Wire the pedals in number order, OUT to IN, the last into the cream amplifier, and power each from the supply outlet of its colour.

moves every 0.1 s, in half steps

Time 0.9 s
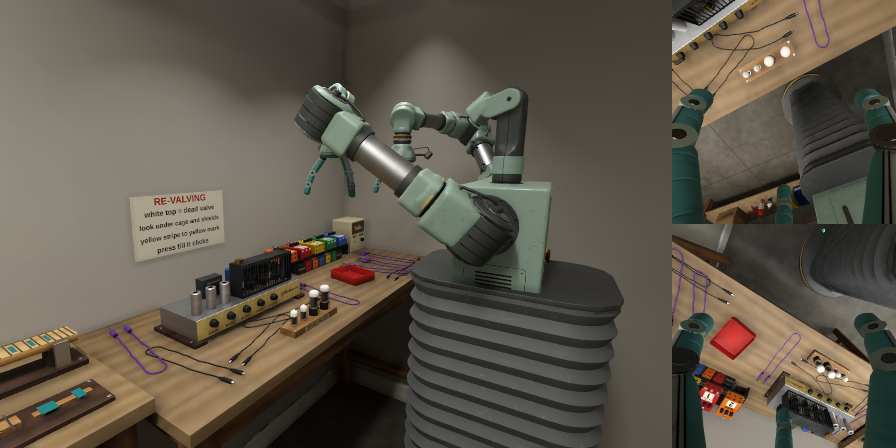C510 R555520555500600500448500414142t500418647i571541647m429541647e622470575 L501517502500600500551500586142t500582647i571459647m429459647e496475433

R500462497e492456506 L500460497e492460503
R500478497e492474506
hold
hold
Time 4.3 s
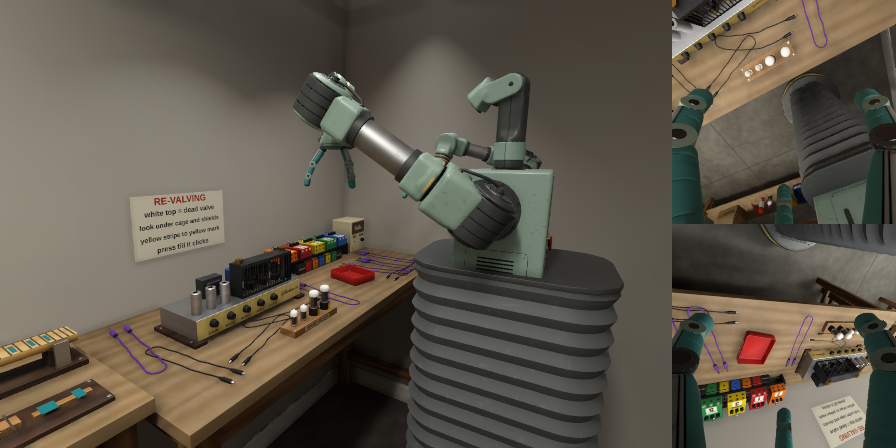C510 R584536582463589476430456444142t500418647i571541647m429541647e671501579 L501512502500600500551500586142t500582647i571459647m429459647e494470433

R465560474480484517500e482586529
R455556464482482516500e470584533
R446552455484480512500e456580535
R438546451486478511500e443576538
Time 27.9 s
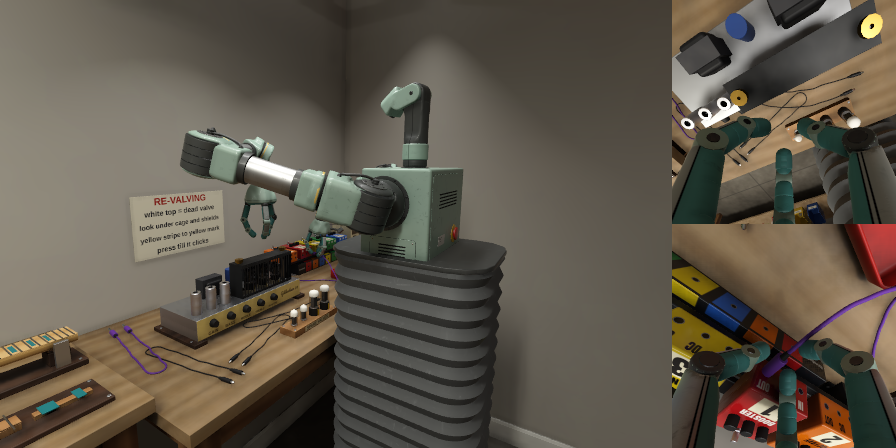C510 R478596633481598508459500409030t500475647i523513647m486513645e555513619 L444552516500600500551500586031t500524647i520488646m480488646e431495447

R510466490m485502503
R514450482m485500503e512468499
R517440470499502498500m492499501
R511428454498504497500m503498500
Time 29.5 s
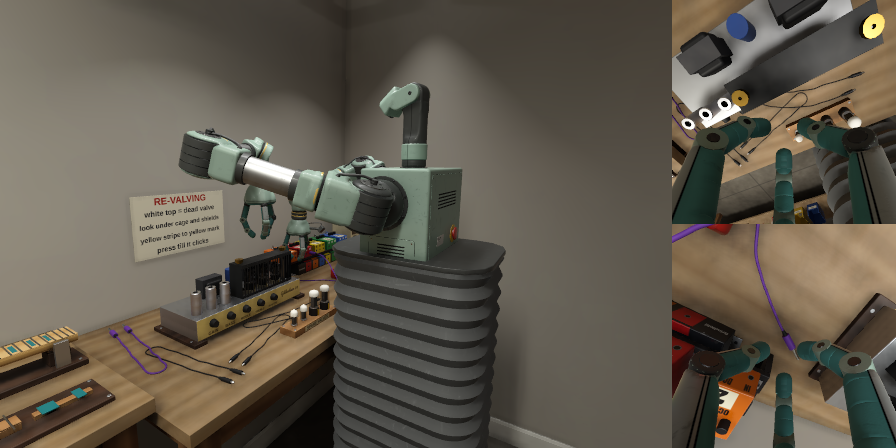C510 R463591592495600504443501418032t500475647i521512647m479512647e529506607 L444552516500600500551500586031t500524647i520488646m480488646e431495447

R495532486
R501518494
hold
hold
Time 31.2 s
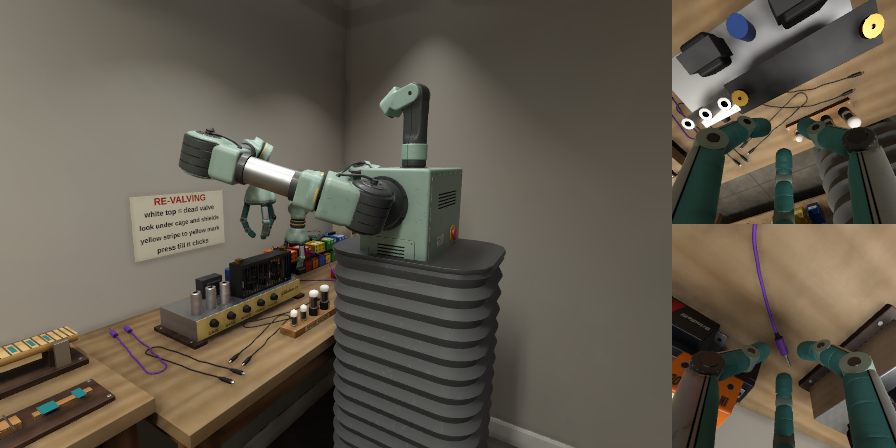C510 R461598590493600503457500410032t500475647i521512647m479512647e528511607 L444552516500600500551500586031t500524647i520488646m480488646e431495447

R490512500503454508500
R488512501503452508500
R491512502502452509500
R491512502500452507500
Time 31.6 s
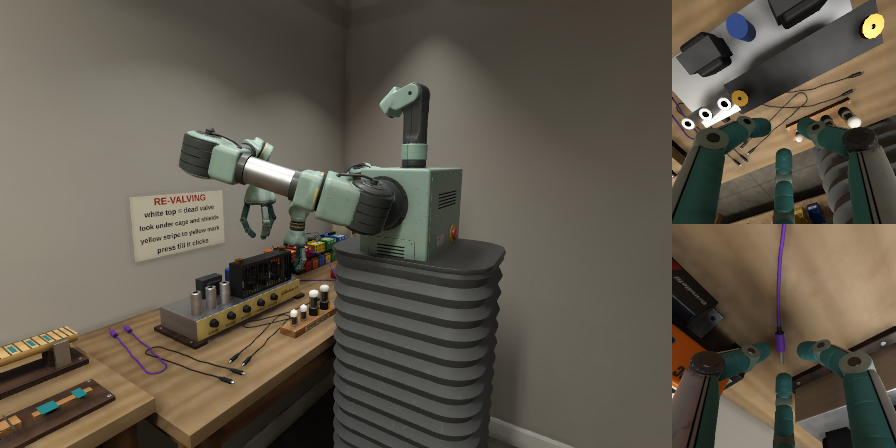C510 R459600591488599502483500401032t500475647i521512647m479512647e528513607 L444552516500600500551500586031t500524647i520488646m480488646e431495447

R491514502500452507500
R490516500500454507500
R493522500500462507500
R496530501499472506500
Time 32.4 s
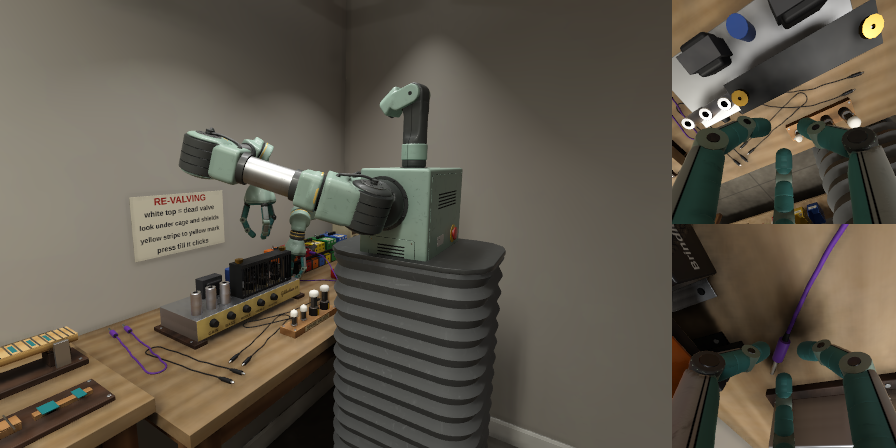C510 R456611591483599497516500401032t500475647i521512647m479512647e528521608 L444552516500600500551500586031t500524647i520488646m480488646e431495447

R503526498
R502516499t500505500i496498500m505497500
R502510499t500506500i495497500
R502508499t500506500m505497500
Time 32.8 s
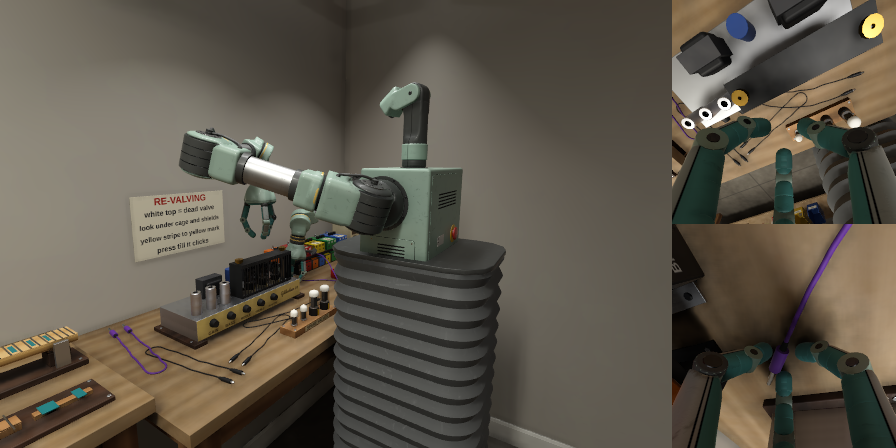C510 R456614591483599497516500401025t500479647i518510646m482510647e527523608 L444552516500600500551500586031t500524647i520488646m480488646e431495447

R502508499t500506499i496498500m506497499
R502510499t500501500i497498501
Ri497499501m505497500
Ri502501501m505496500
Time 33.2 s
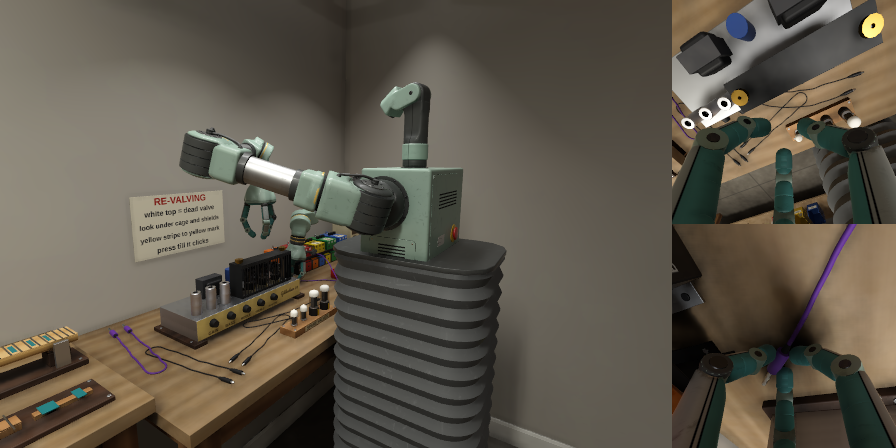C510 R456614591483599497516500401016t500482647i513507646m486509647e527524608 L444552516500600500551500586031t500524647i520488646m480488646e431495447

Rt500499500
Rm506496499
Rm506495499
Rm506495498
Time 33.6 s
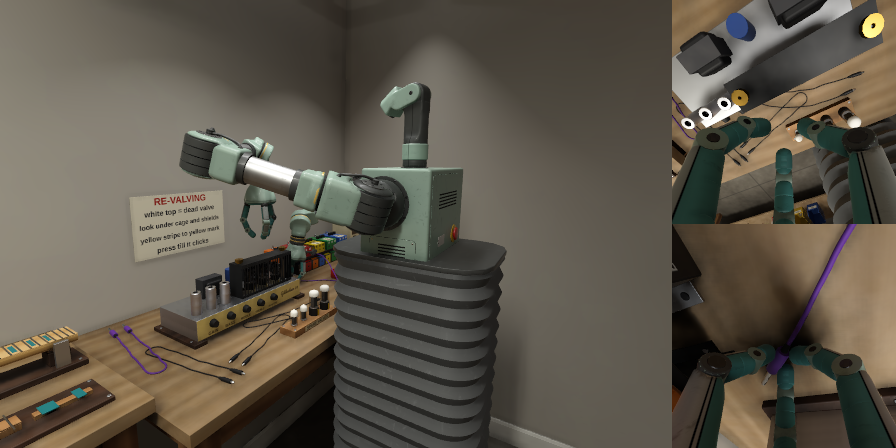C510 R456614591483598497516500401015t500481646i513507645m490508648e527524608 L444552516500600500551500586031t500524647i520488646m480488646e431495447

Rm507494498
Rt500514493i486492492m519487486
Rt500527484i470484477m534478468
R503506500t500537473i462478461m539474452
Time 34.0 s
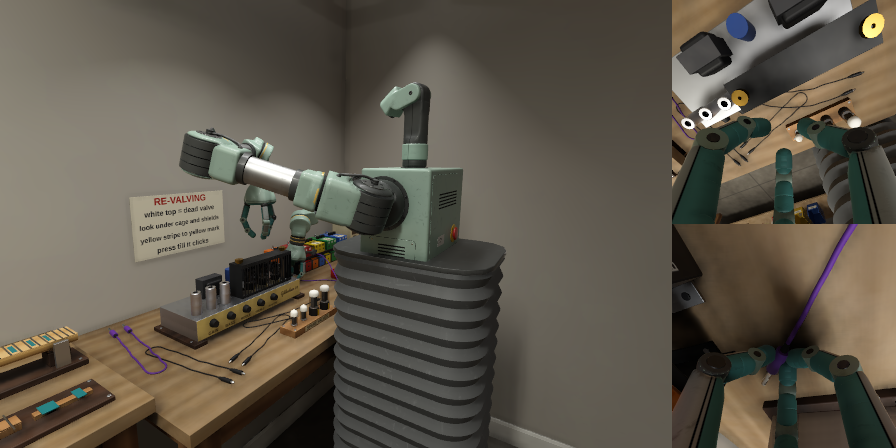C510 R456615591483598498516500401007t500483645i509505643m498506645e527524607 L444552516500600500551500586031t500524647i520488646m480488646e431495447

Ri466480465m534475459
Rt500534475m534475457
Rt500534476
hold
hold
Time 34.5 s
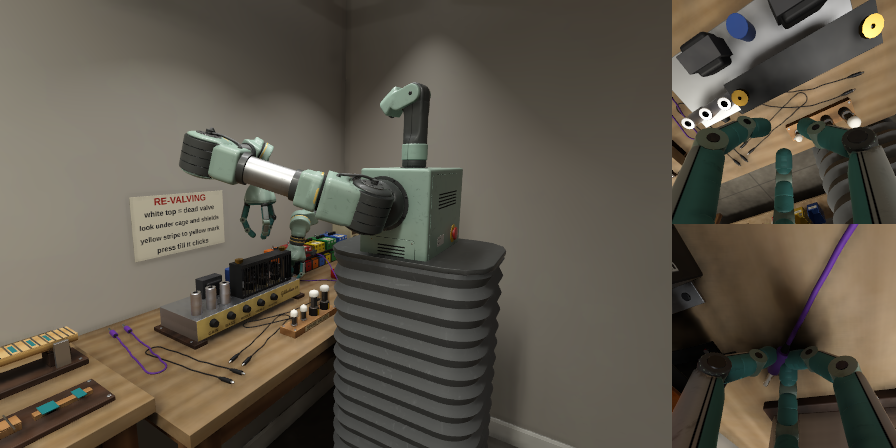C510 R456615591483598497516500401005t500484645i508505642m499506644e527524608 L444552516500600500551500586031t500524647i520488646m480488646e431495447

R506498498
R506492498
R504482499
R503472498
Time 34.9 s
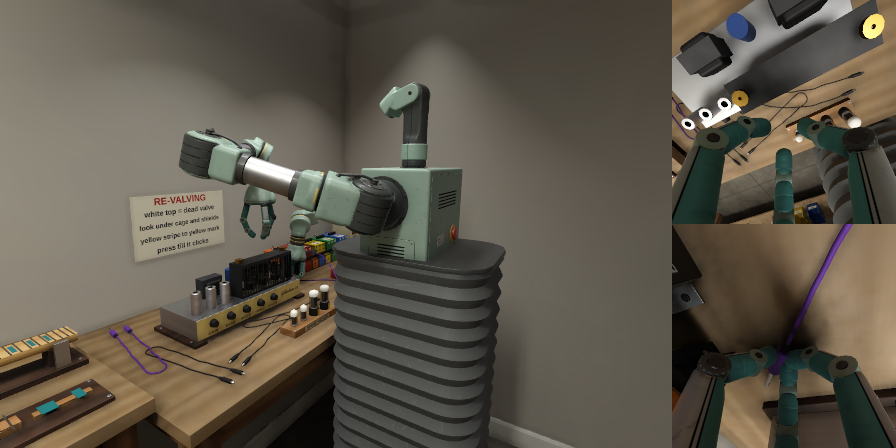C510 R456614591483599497516500401005t500484645i508505642m499506644e527523608 L444552516500600500551500586031t500524647i520488646m480488646e431495447

R502466499
R503466498e499478498
R503458498500504500500
R506448498500508500500
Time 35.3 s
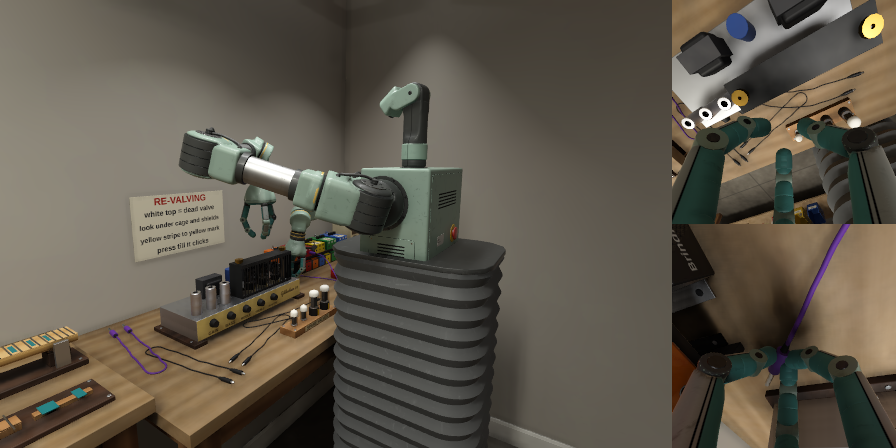C510 R456609591483598497515500401005t500484645i508505642m499506644e528519608 L444552516500600500551500586031t500524647i520488646m480488646e431495447

R510440497500518503500
R513436498500526503500
R518436497500536503500
R519440496500542503500
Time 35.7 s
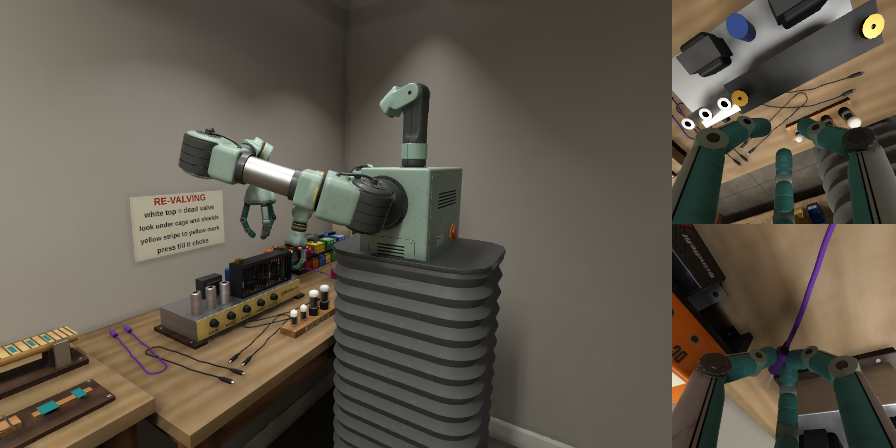C510 R458600591481598499503500400005t500484645i508505642m499506644e531513610 L444552516500600500551500586031t500524647i520488646m480488646e431495447

R524448495501546504500
R526456495501548504500
R531462494501550504500
R535470494501550504500
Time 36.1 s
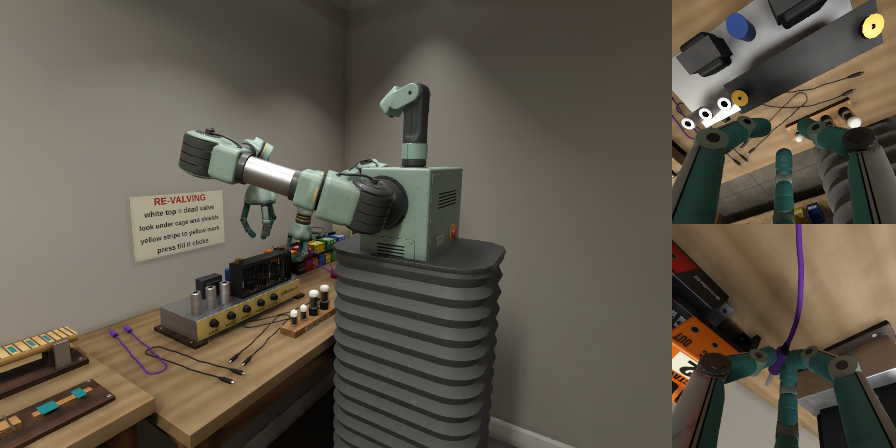C510 R462592591480598505476500403005t500484645i508505642m499506644e535508611 L444552516500600500551500586031t500524647i520488646m480488646e431495447

R542474493501550504500
R545480494501548504500e523484508
R544488495501546504500e520488507
R537496500501542504500
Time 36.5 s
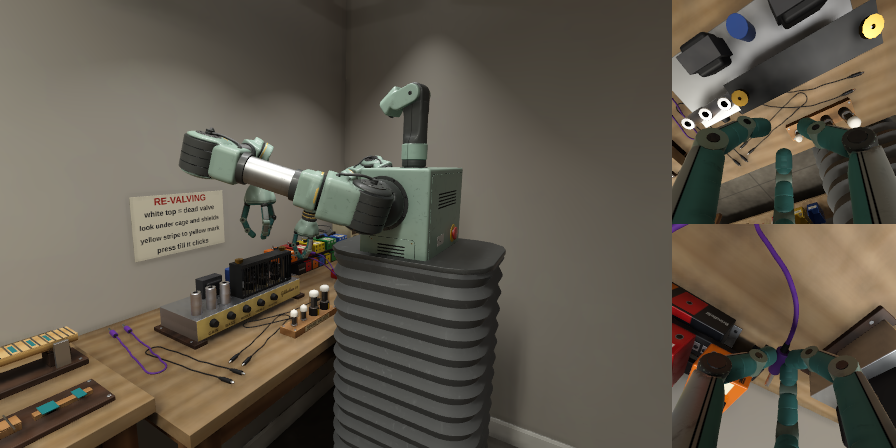C510 R468589590479597511451499413005t500484644i508505642m499506644e539505613 L444552516500600500551500586031t500524647i520488646m480488646e431495447

R522510503501534502500
R504520509501524502500
R492530513501516502500
R484534515
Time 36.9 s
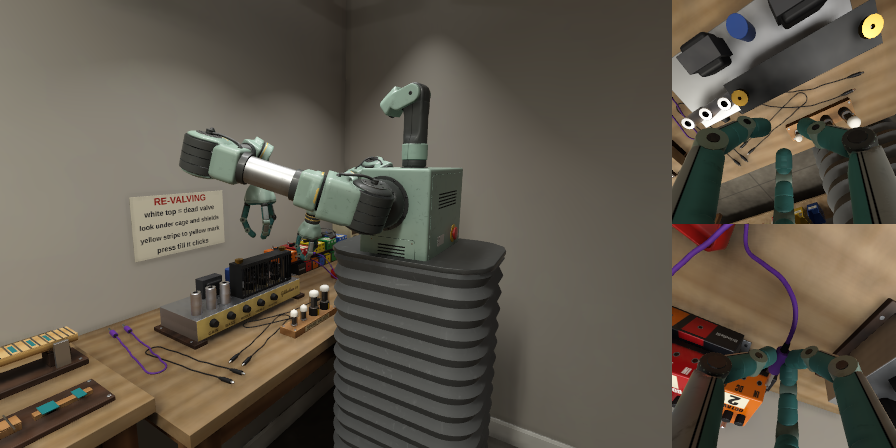C510 R470592592480597515437499422005t500484644i508505642m499506644e539507613 L444552516500600500551500586031t500524647i520488646m480488646e431495447

R482528513
R484520509
hold
hold
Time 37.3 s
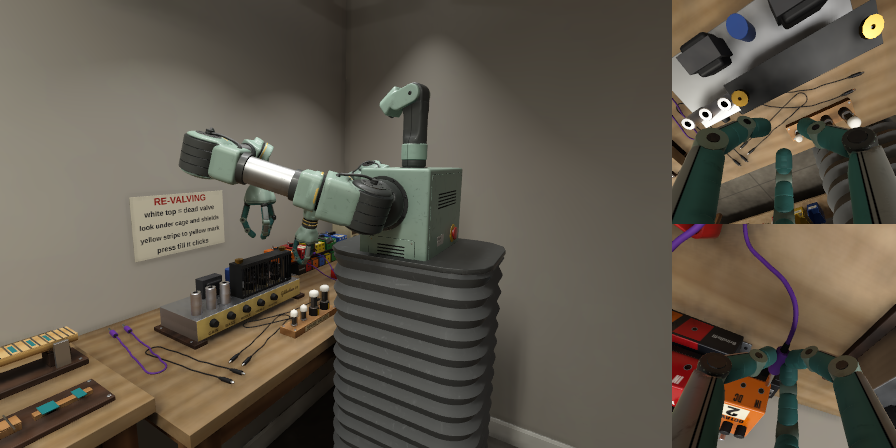C510 R467596594480597515436499423005t500484644i508505642m499506644e537510613 L444552516500600500551500586031t500524647i520488646m480488646e431495447

R502500499
hold
hold
hold
R497496502499502498500
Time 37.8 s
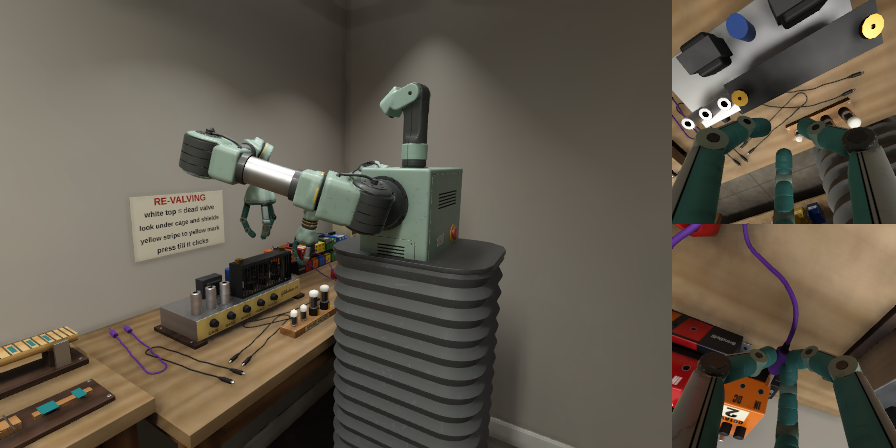C510 R467596594480597515436499423005t500484644i508505642m499506644e537510613 L444552516500600500551500586031t500524647i520488646m480488646e431495447

R491496504496504495500
R483496510494504492500
R477498512493504490500
R474498515494504492500
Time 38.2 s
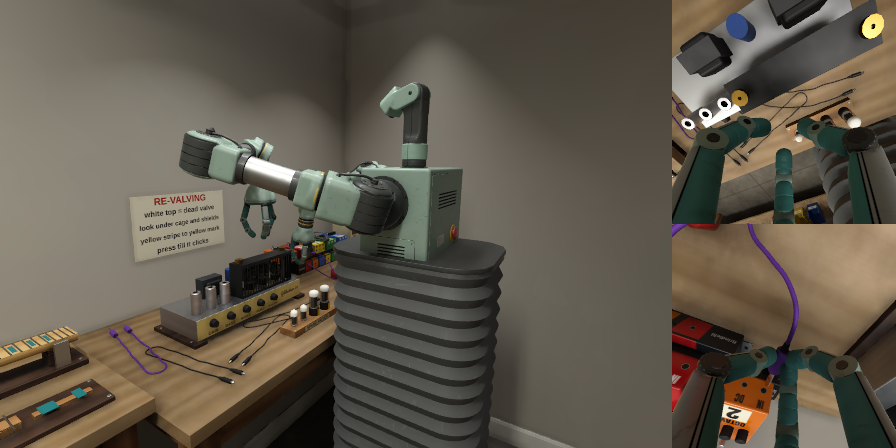C510 R464596596484598512434499425005t500484644i508505642m499506644e535511611 L444552516500600500551500586031t500524647i520488646m480488646e431495447

R475496514
R480496513498502497500
R484496509
R489496508
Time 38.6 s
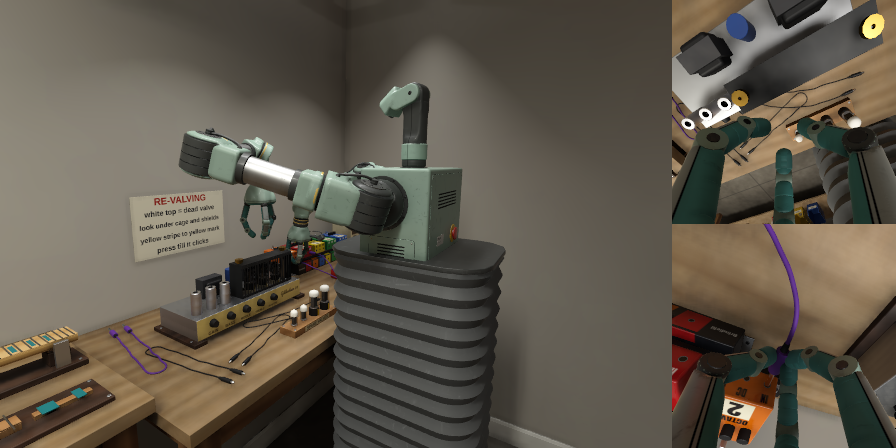C510 R461596598487598511433499425005t500484644i508505642m499506644e532511610 L444552516500600500551500586031t500524647i520488646m480488646e431495447

R492496506
hold
hold
Rm533475458
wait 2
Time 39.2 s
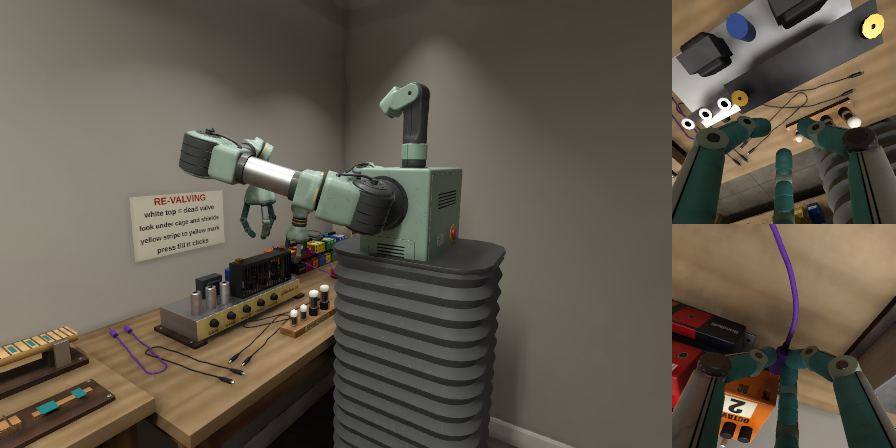C510 R460596599487598511433499425005t500484644i509505642m499506644e531512609 L444552516500600500551500586031t500524647i520488646m480488646e431495447

R496496501
R491496504
R484496509
R480496513
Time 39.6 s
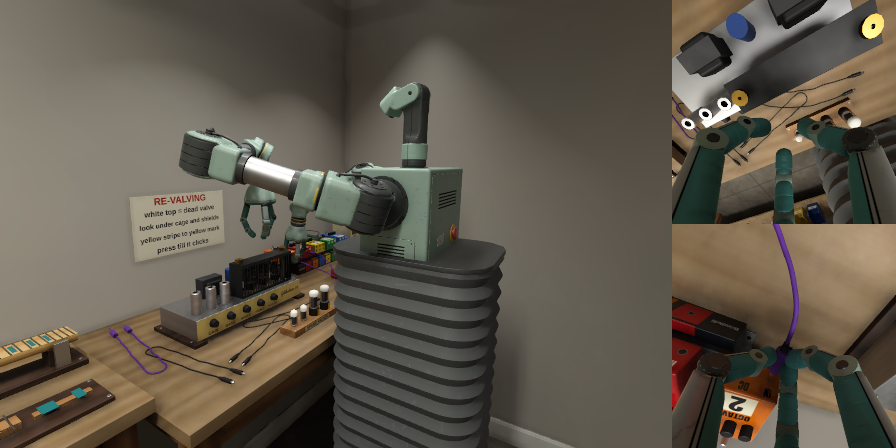C510 R458596600487599511433499426005t500484645i509505642m500506644e530512609 L444552516500600500551500586031t500524647i520488646m480488646e431495447

R476496515
R475496516
R481496514
hold
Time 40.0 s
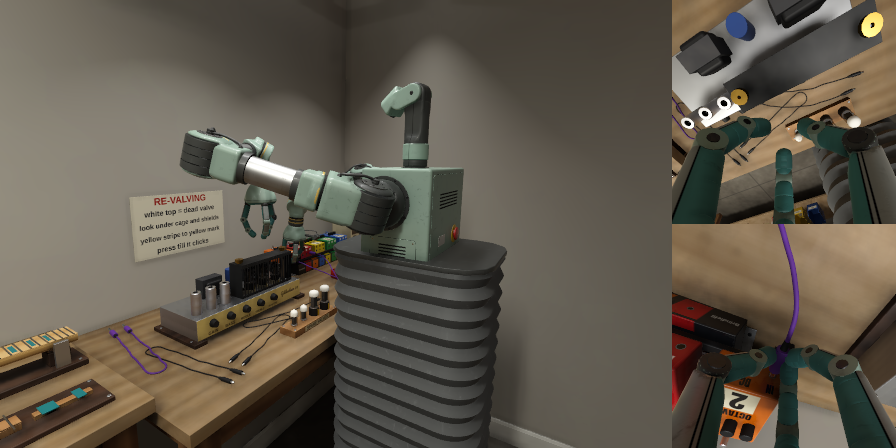C510 R456597601488599510433499426005t500484645i510504643m500506644e528513608 L445552516500600500551500586031t500524647i520488646m480488646e431495447

R487494510
hold
hold
R492492506
R494492505
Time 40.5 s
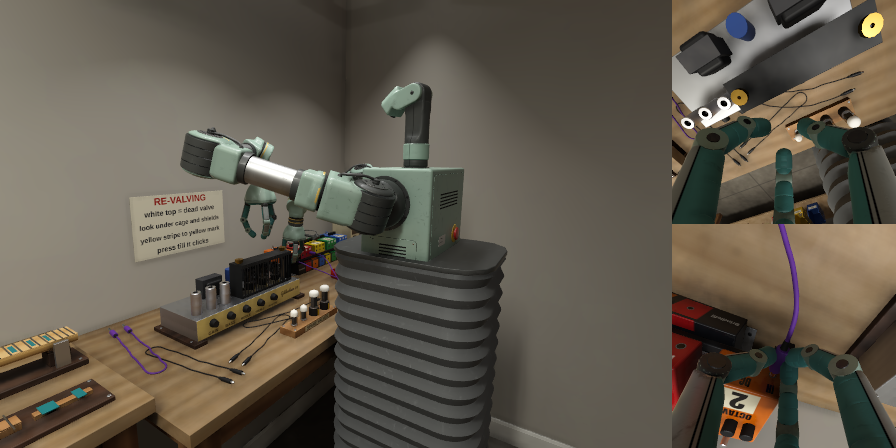C510 R456596601488599510433499426006t500484645i510504643m501506643e528513607 L444552516500600500551500586031t500524647i520488646m480488646e431495447

R489490506
R484492509
hold
hold
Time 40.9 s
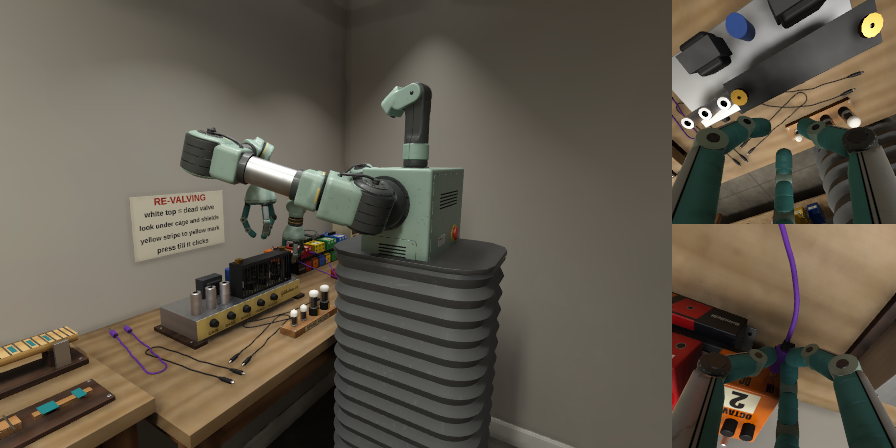C510 R456596601488599510433500426006t500484645i510504643m501505643e528513607 L445552516500600500551500586031t500524647i520488646m480488646e431495447

hold
R484490509
hold
R486492508
hold
Rm531476459
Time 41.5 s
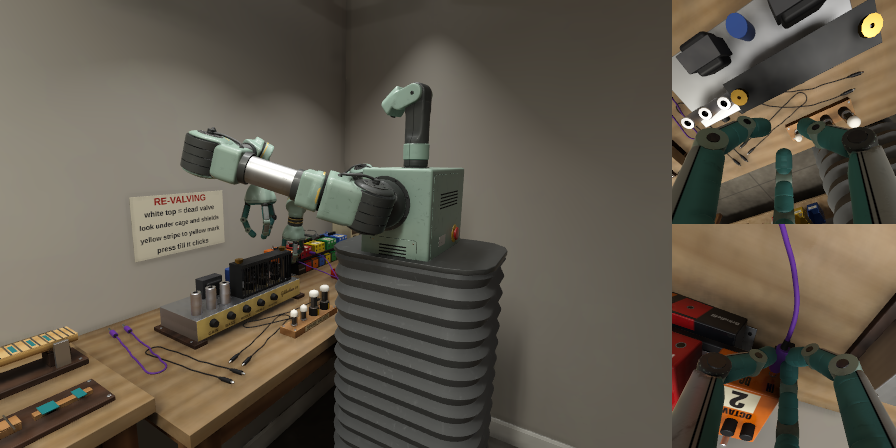C510 R456596601488599510433500426006t500484645i511504643m501505643e527513607 L445552516500600500551500586031t500524647i520488646m480488646e431495447

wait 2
R495494504
R502496499t500527483i471485475m526481471e507492502
R503496498t500510496i489494494m510492492
Rt500499500i501500500m499500500
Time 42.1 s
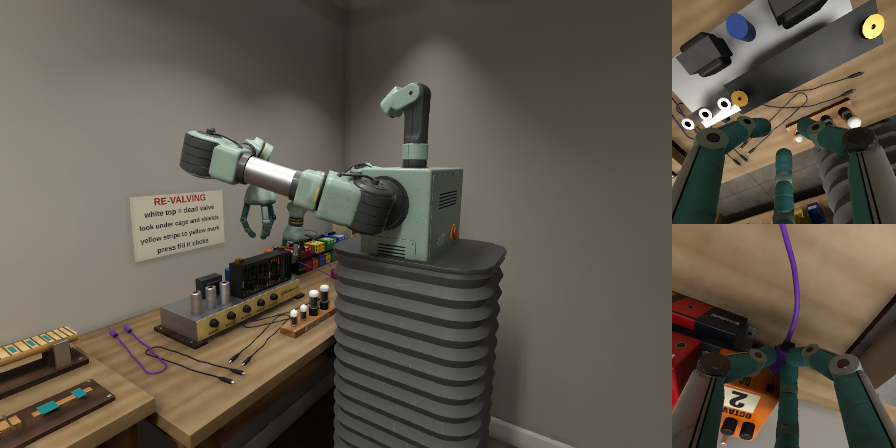C510 R456596601487599511433499426007t500483645i511504643m501506644e528512608 L444552516500600500551500586031t500524647i520488646m480488646e431495447

Rt500498500i502501500m499501500
Rt500497499i502501500m498501499
Rt500498499i501501500m498501499
R504498499t500498500
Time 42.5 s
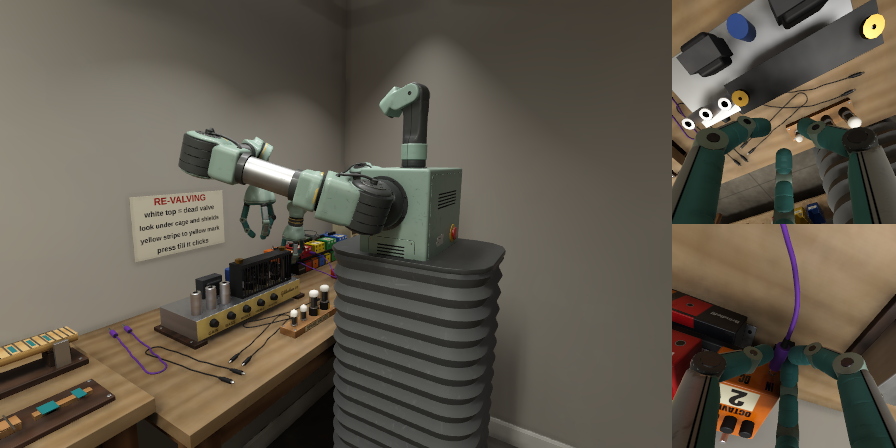C510 R456596601486598511433499425013t500479645i514506644m498507643e528512608 L444552516500600500551500586031t500524647i520488646m480488646e431495447

Rt500499500
R504498499501500502500t500502500m499500500
R508498497506496508500t500504500
R511500494512490513500
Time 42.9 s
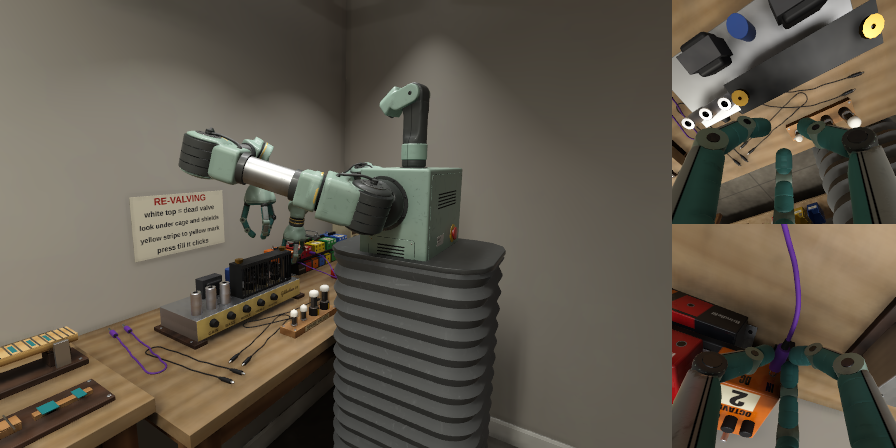C510 R456596601484598513434499425012t500481645i513506644m497508643e529512608 L444552516500600500551500586031t500524647i520488646m480488646e431495447

R516500491517484520500m499500500
R519500488520482523500
R519500486521482524500
R518498487518484524500t500501499i501498499
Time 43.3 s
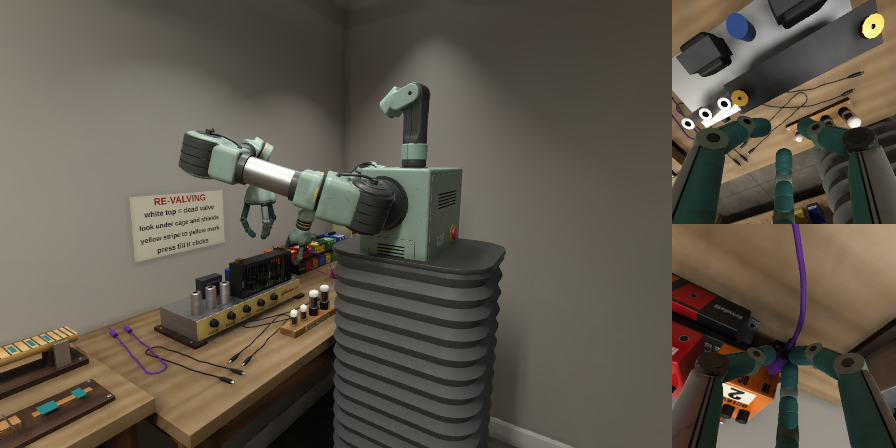C510 R458597600471593521442500419012t500482645i514506644m496509644e534511611 L444552516500600500551500586031t500524647i520488646m480488646e431495447

R512498489512488516500i501499500
Rt500501499m501499500
hold
Rt500496502i501503503m496496503
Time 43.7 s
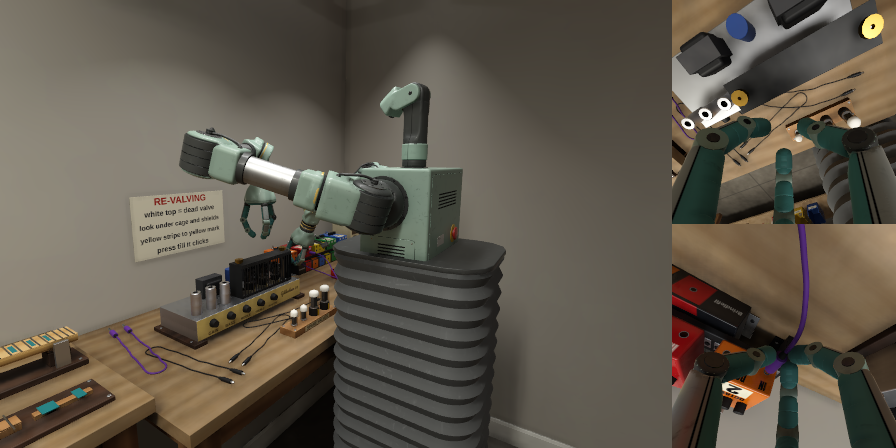C510 R459597599465591523445500416012t500482644i514506644m497508644e537512612 L444552516500600500551500586031t500524647i520488646m480488646e431495447

Ri500503503m497496503
Rt500496502i499502502m494498502
Ri497499501
Ri496498500
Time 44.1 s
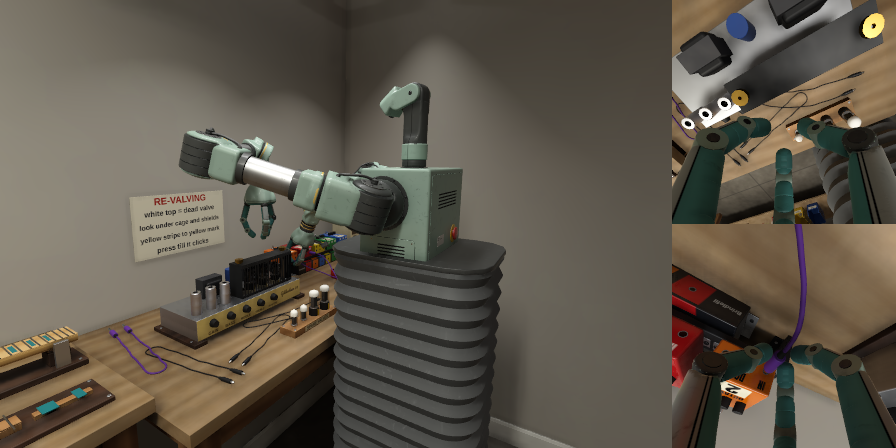C510 R459597599465591523445500416016t500478646i513508647m492506646e537512612 L444552516500600500551500586031t500524647i520488646m480488646e431495447

Ri496498500
Ri496497500
Ri496498500
Ri496497500
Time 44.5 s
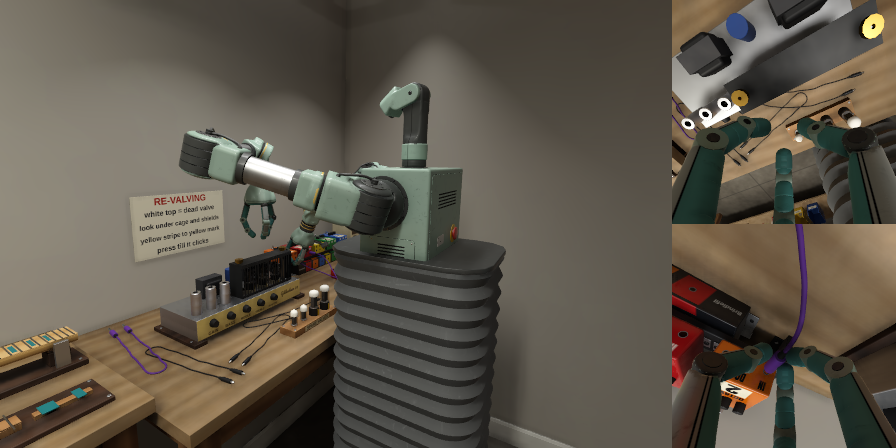C510 R459597599465591523445500416013t500478647i509505647m491507646e537512612 L444552516500600500551500586031t500524647i520488646m480488646e431495447

Ri495497500
Ri499499499
Rt500515493i483490487m516489489
Rt500528484i468482469m531481472
Rt500535476i461478455m538477457
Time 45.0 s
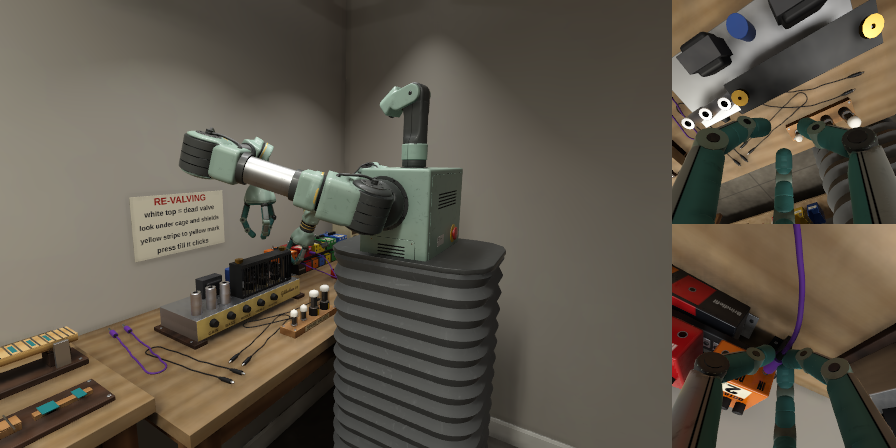C510 R459597599465591523445500416005t500482645i506503645m495505644e537512612 L444552516500600500551500586031t500524647i520488646m480488646e431495447

Ri462479457
R497496502m534477459
R491494504t500530480i464480461m532478463
R484494509t500525485i468482470m528480472
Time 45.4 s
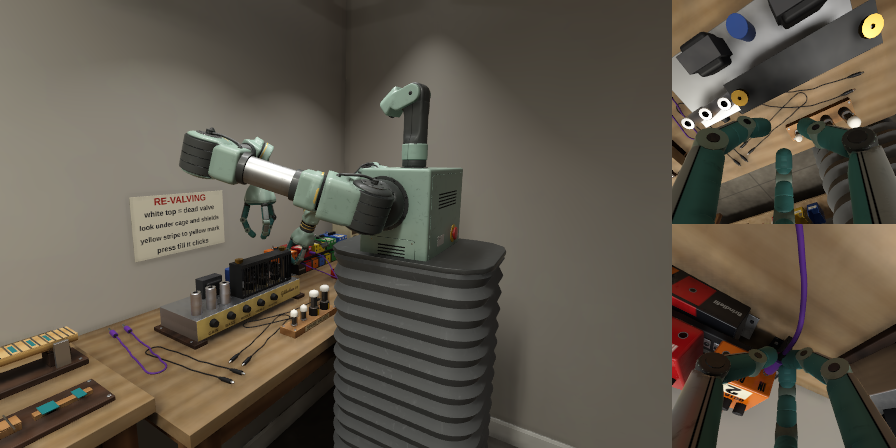C510 R459597599466591523445500416003t500484644i506503645m497506644e537512612 L444552516500600500551500586031t500524647i520488646m480488646e431495447

R477494512t500527483i466481465m529479468
Rt500530480i463479460m532477463
Rt500532478i461479456m533477460
R481496512
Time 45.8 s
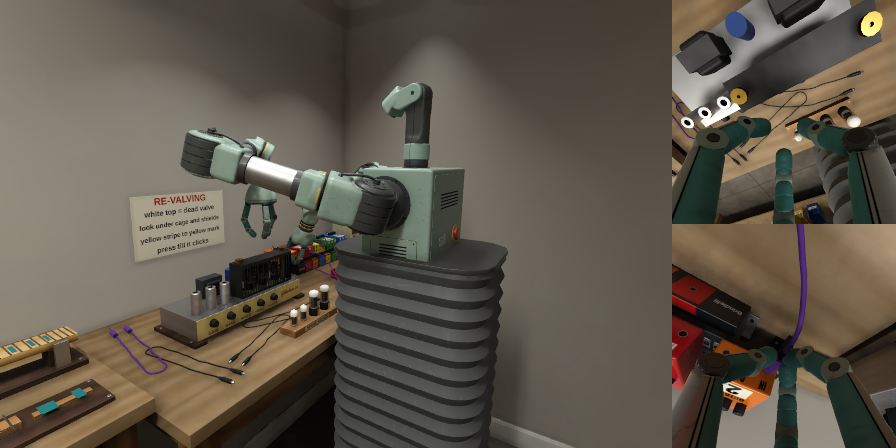C510 R459597599466591523445500417004t500484644i507502645m498506643e536512612 L445552516500600500551500586031t500524647i520488646m480488646e431495447

R483496510m532477461
hold
hold
Rm530477462
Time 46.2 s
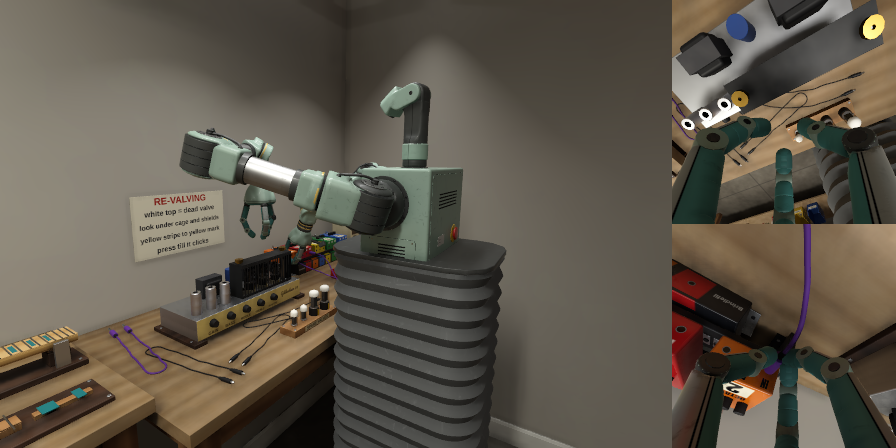C510 R457597600466591523445500417003t500484644i507502645m500506642e535512612 L444552516500600500551500586031t500524647i520488646m480488646e431495447

R494494505
R489494508
R484496509
R483496510
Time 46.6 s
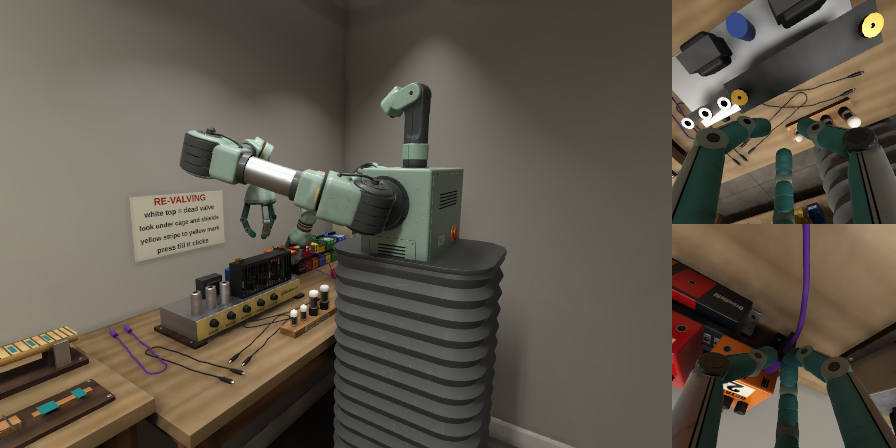C510 R456597600466591523444500417004t500484644i508502645m500506642e535512612 L444552516500600500551500586031t500524647i520488646m480488646e431495447

R483496510
Rt500531478
R489496508
R494496505
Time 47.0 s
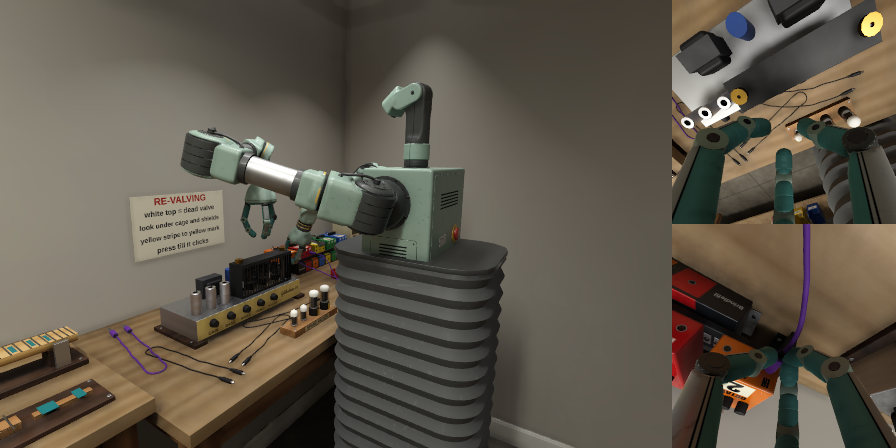C510 R456597600467591523444500417004t500484644i508502645m500506642e534513611 L445552516500600500551500586031t500524647i520488646m480488646e431495447

R501496502
R506496498
R509496496
hold
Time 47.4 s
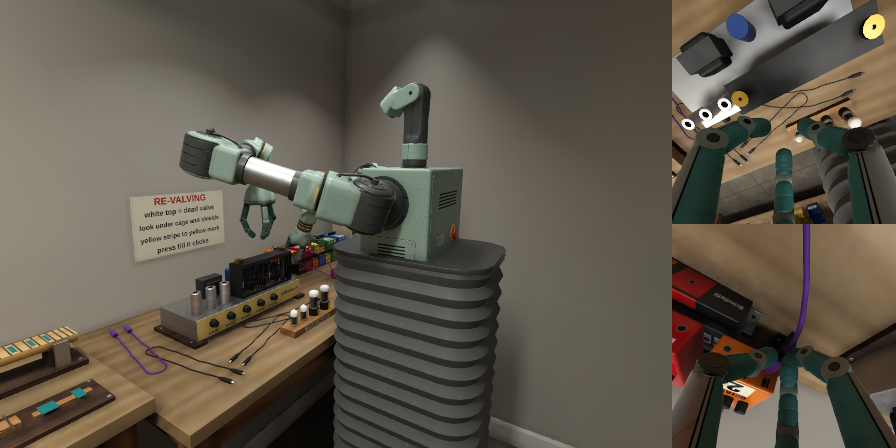C510 R457597600466591523445500417004t500484644i507502645m500506642e536512612 L444552516500600500551500586031t500524647i520488646m480488646e431495447

R508496497501498502500
hold
hold
hold
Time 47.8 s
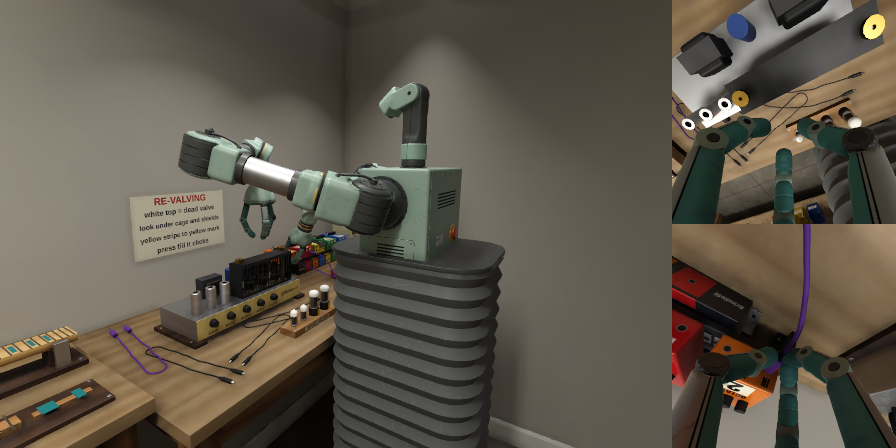C510 R457597600465591523445500416004t500484644i507502645m500506642e536512612 L444552516500600500551500586031t500524647i520488646m480488646e431495447

R503496498t500530479i461479456m530478463
Rt500523486i469484471m522483476
R502498499t500508497i491497492m502495496
Rt500495503i509507501m485505504
R503496498t500494503i513509501m483506504
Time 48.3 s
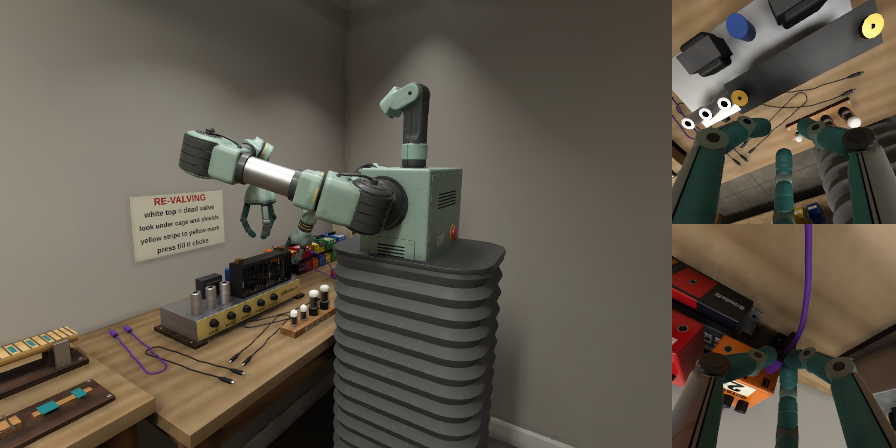C510 R457597600465591523445500416010t500482645i509506645m494508643e536512612 L444552516500600500551500586031t500524647i520488646m480488646e431495447

R503494498t500494503i514508502m484505504
R505490496t500494501i511506501m489503502
R506486495t500497500i504502501
R510478493i501500500
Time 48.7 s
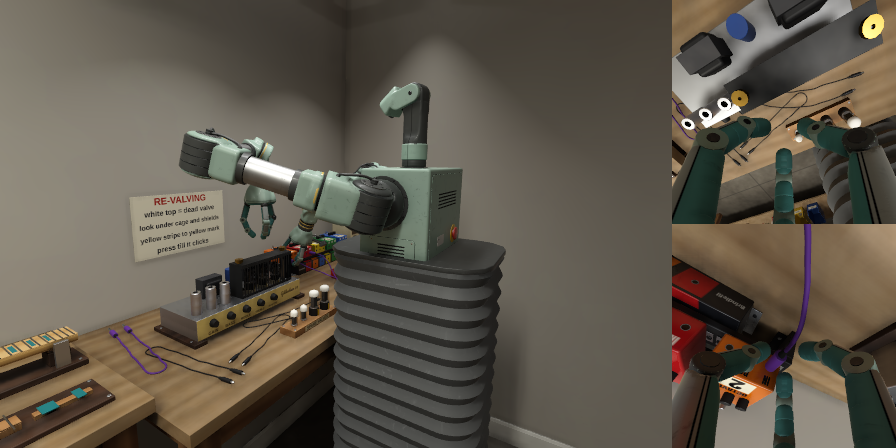C510 R458595600465591523445500416032t500476647i521513647m480512647e537512612 L444552516500600500551500586031t500524647i520488646m480488646e431495447

R516468491m499500500
R527456490
R537444492499500498500
R554434505496498495500
